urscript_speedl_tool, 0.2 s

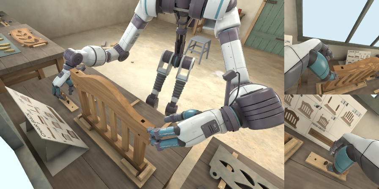R -445 672 747, 0 100 0, -67 0 -74, 33, tips 21 31 153, 34 85 155, 9 85 155. L 86 367 288, -57 65 50, 66 0 75, 56, tips 21 -20 154, 33 -96 155, 9 -96 154. Base. Camera 1465, 5 65 76, 100 -7 0

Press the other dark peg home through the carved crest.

speedl(in_tool([0.000, 0.000, 0.000, 0.00, 0.00, 0.00]), a=5) # right
rq_move(184) # right
set_thumb([0.000, 0.000, 0.000]) # right
set_index([0.000, 0.000, 0.000]) # right
set_middle([0.000, 0.000, 0.000]) # right
speedl(in_tool([0.000, 0.000, 0.000, 0.00, 0.00, 0.00]), a=5) # left
rq_move(136) # left
set_thumb([0.000, 0.000, 0.000]) # left
set_index([0.000, 0.000, 0.000]) # left
set_middle([0.000, 0.000, 0.000]) # left
set_base([0.000, 0.000, 0.00])
